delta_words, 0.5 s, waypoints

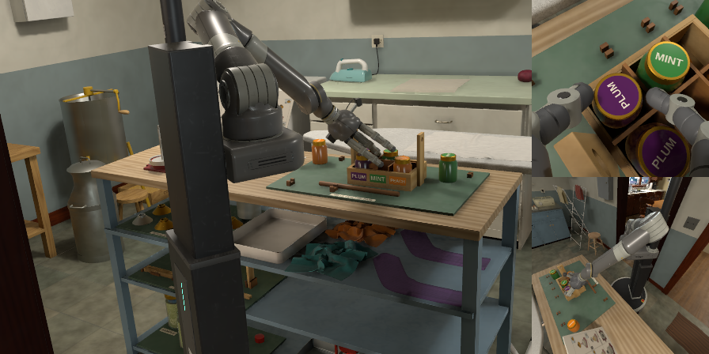R 300 543 1877, 68 71 20, 29 -2 -96, 52, tips 0 -39 176, 30 114 166, 0 36 178, -30 112 166. Base. Camera 645, -2 31 95, 100 8 0

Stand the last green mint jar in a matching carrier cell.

R up 35 ccw 1 open 9t500495500i500511492m500505500r500512492 B500500499
